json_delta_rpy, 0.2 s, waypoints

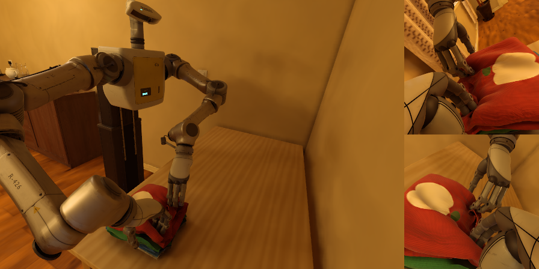R 512 -494 852, 0 2 -100, 20 98 2, 54, tips 13 16 134, 24 86 136, 6 86 135, -12 86 131. L 498 -328 852, 1 -1 -100, -38 92 -1, 54, tips 13 -16 134, 25 -86 135, 7 -86 136, -11 -86 131. Base. Camera 777 -768 1313, -37 84 -39, 90 43 8

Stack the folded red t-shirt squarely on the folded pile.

{"right": {"position": {"x": 0.2, "y": -1.0, "z": 0.4}, "grip": 0.53, "thumb": {"thumb_x": -0.2, "thumb_y": 0.0, "thumb_z": 0.0}, "index": {"index_x": 0.4, "index_y": 0.5, "index_z": -0.7}, "middle": {"middle_x": 0.0, "middle_y": 0.1, "middle_z": 0.0}, "ring": {"ring_x": 0.0, "ring_y": 0.2, "ring_z": 0.0}}, "left": {"position": {"x": 0.2, "y": -0.5, "z": 0.2}, "rotation": {"roll": -0.2, "pitch": 0.1, "yaw": 0.0}, "grip": 0.51, "thumb": {"thumb_x": -0.5, "thumb_y": 0.6, "thumb_z": 0.0}, "index": {"index_x": 0.0, "index_y": 0.0, "index_z": -0.1}, "middle": {"middle_x": 0.0, "middle_y": -0.1, "middle_z": 0.0}}, "base": {"forward": 0.7, "left": 0.0, "turn_left": 0.0}}
